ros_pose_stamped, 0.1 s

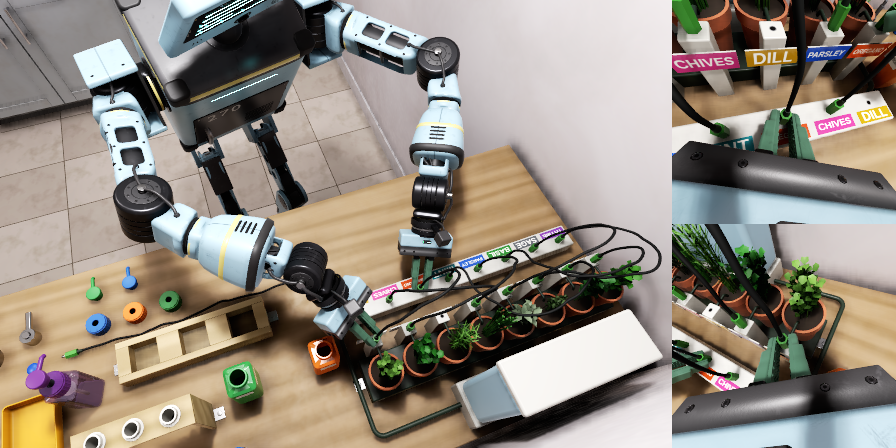R 775 -49 984, 67 30 -68, 41 -91 1, 13. L 726 124 917, 60 -43 -68, -59 -81 0, 13. Base. Camera 906 -235 1833, -39 27 -88, 53 84 2
right_pose: {position: {x: 0.7754, y: -0.0486, z: 0.9840}, orientation: {x: -0.895, y: -0.192, z: -0.394, w: 0.082}}
right_gripper: {position: 0.0133}
left_pose: {position: {x: 0.7259, y: 0.1244, z: 0.9171}, orientation: {x: 0.871, y: -0.283, z: 0.382, w: 0.124}}
left_gripper: {position: 0.0133}
base: {forward: 0.0000, left: 0.0000, turn_left: 0.000}

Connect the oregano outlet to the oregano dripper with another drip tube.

right_pose: {position: {x: 0.7733, y: -0.0496, z: 0.9870}, orientation: {x: -0.895, y: -0.192, z: -0.395, w: 0.082}}
right_gripper: {position: 0.0283}
left_pose: {position: {x: 0.7248, y: 0.1234, z: 0.9180}, orientation: {x: 0.869, y: -0.283, z: 0.386, w: 0.123}}
left_gripper: {position: 0.0283}
base: {forward: 0.0001, left: 0.0000, turn_left: 0.000}
